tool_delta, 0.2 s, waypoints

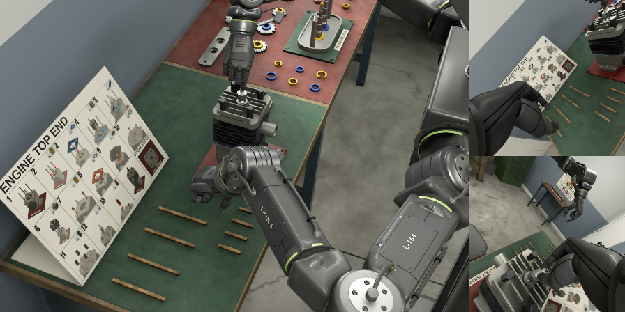R 25 880 1051, -4 100 -3, -12 -3 -99, 1, tips 13 28 104, 13 47 106, 6 37 56, -8 35 50, -18 34 45. L -34 883 710, 0 100 0, 79 0 -61, 14, tips 13 -20 105, 13 -58 106, 5 -36 62, -8 -34 56, -18 -33 50. Base. Camera 1954, 0 73 68, 100 -1 0

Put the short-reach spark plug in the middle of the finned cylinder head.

R500500505500500500499t500505499i500494498m500500499r500500500l500500500 L500500500500500500499t500500500i500500500m500501500r500500499l500500500 B500500500
